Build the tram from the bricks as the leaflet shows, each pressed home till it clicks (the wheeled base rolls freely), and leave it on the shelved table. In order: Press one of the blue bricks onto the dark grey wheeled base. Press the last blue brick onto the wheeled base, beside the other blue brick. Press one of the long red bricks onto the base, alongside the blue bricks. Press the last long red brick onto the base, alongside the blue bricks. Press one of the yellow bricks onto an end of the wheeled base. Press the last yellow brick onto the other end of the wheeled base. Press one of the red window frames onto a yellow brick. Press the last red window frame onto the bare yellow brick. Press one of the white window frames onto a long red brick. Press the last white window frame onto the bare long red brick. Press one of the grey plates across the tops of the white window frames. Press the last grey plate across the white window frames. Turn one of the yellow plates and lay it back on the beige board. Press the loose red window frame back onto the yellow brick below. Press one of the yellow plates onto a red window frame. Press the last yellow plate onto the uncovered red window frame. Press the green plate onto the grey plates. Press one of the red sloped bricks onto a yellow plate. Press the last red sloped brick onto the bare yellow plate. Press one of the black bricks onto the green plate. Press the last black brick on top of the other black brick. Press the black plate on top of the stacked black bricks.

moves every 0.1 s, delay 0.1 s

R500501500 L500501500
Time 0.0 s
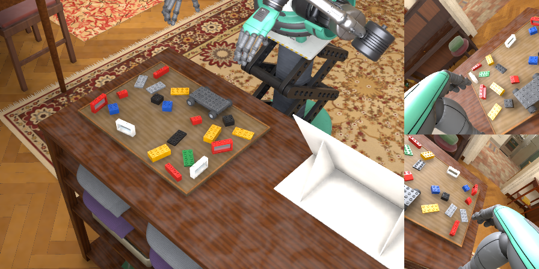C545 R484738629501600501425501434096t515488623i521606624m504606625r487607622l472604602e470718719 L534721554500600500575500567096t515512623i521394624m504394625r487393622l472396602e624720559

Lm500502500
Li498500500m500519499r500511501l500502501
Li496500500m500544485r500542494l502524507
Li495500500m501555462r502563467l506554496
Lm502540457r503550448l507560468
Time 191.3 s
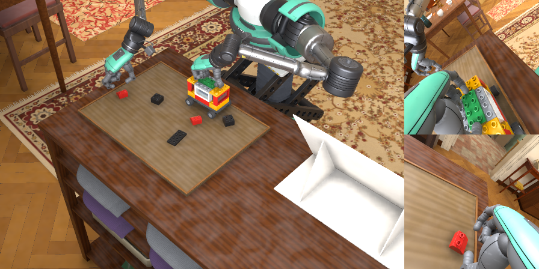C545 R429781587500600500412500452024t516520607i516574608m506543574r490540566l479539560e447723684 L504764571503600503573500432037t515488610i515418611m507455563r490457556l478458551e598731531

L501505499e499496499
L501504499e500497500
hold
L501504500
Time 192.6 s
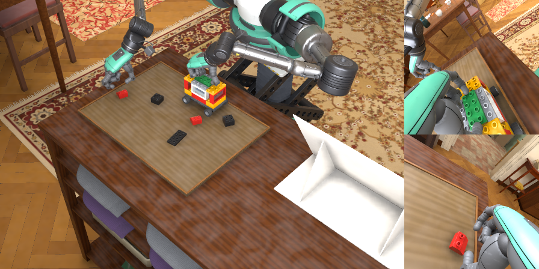C545 R429781586500600500412500452024t516520607i516574608m506543574r490540566l479539560e447723684 L500763575505600504572499431037t515488611i515419611m507455563r490457556l478458551e593728531

L489504510
L492504507
L496504504
hold
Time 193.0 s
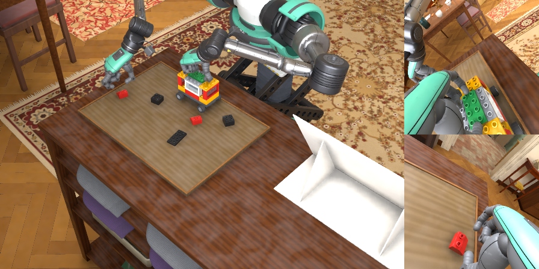C545 R429781586500600500412500452024t516520607i516574608m506543574r490540566l479539560e447723684 L495763579505600504572499431036t516488611i515419611m507455563r490457556l478458551e587727530

hold
hold
L500502500t500484497i502516496
L500501500t500497500i500503500
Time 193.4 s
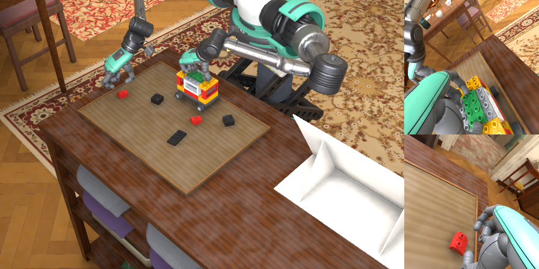C545 R429781586500600500412500452024t516520607i516574608m506543574r490540566l479539560e447723684 L495763579505600504572499431036t516488611i515419611m507455563r490457556l478458551e586727530

L500500500t500501501i500499501
hold
L500498500t500501502i500499502
L500495501t500502503i500498504
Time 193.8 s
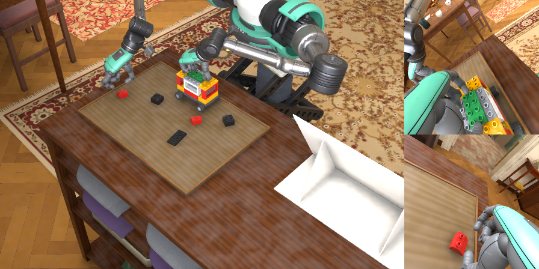C545 R428781586500600500412500452024t516520607i516574608m506543574r490540566l479539560e447723684 L495763579505600504572499431037t516488612i515418612m507455563r490457556l478458551e586727530

L500490501t500502504i500497505m500501504r500500503l501502502
L501485500500499500500t500499500i500503497m500502512r500503510l501503509e500491502
L501486497499496500500t500494492i501510491l501502508
L500489493499493500500t501492491i502510492
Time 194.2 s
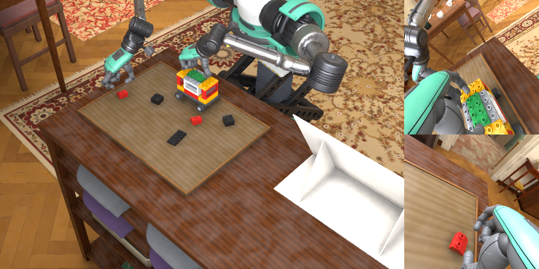C545 R428781586500600500412500452024t516520607i516574608m506543574r490540566l479539560e447723684 L495758579505600504573499431039t516490615i515416616m507456568r490459560l479461554e586725530

L500495488499487500500t500496494i501503496r500500502
L499498484499483500500t500497498i500502499
L499501482499481500500i500502500m500500499
L500503482498481501500t501496500i501506499m500500498r500500498l500500499
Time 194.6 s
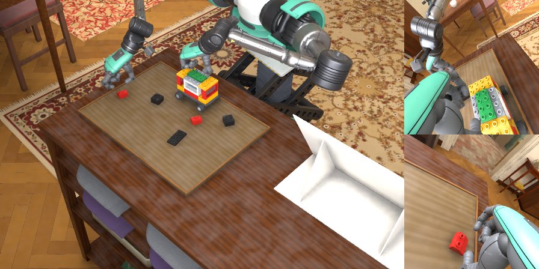C545 R428781586500600500412500452024t516520607i516574608m506543574r490540566l479539560e447723684 L495755575505600503584498446027t516483607i516425608m507457575r490460566l479461559e589724531

L500503483498481501500t500499500i500501500m499500500r500499500l501500500
L499504483499481500500t501499500i500499500m500500501r500500501l500500501
L499505483499481500500m500500501r500500501l500500501
L500505483498481501500
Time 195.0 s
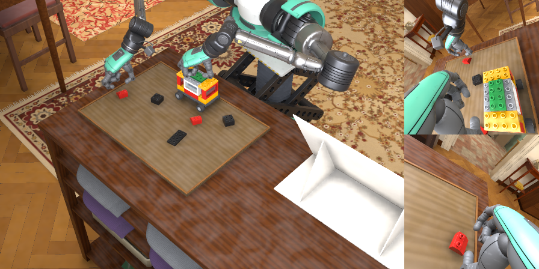C545 R429781586500600500412500452024t516520607i516574608m506543574r490540566l479539560e447723684 L494756567503600503596498472023t516480606i517428607m506457574r490460566l479461559e594725531

L500506483498481501500i500499500
L500509483499481500500
L499513483499481500500e504500501
L499518483499481501500e502501501
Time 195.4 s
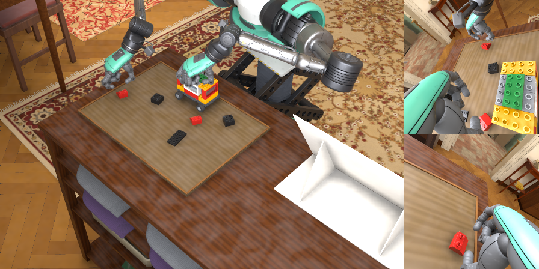C545 R428781586500600500412500452024t516520607i516574608m506543574r490540566l479539560e447723684 L493759558501600501600499505023t517480606i517427607m506457574r490460566l479461560e597726532

L499531484499482501500e503505500
L500544487499485500500
L501544492499491500500
L500536496499496500500
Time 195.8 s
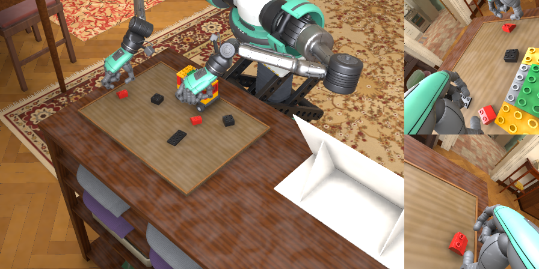C545 R428781586500600500412500452024t516520607i516574608m506543574r490540566l479539560e447723684 L493774552500600501596499529024t517480606i517426607m506457574r490460566l479461560e598730532

L500521499
hold
hold
hold
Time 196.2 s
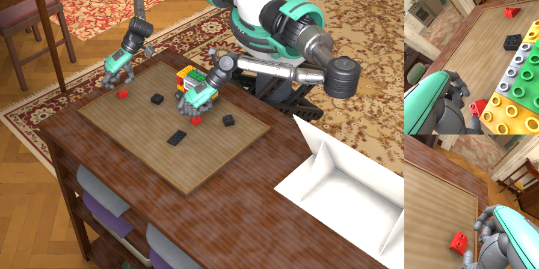C545 R428781586500600500412500452024t516520607i516574608m506543574r490540566l479539560e447723684 L493781551500600500595500531024t517480606i517426607m506457574r490460566l479461560e598731531

L500509500500499500500
L500517499
L501518499
L501514500t500497500i500503500
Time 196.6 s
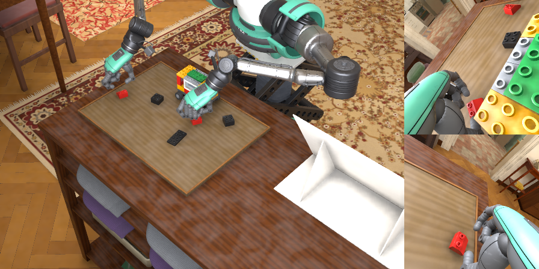C545 R428781586500600500412500452024t516520607i516574608m506543574r490540566l479539560e447723684 L493784551500600500595500531024t517480606i517426607m506457574r490460566l479461560e598732531

L500509501t500495500i500505500
L500505500t500495500
Li500505500
Lt500501500i501505500
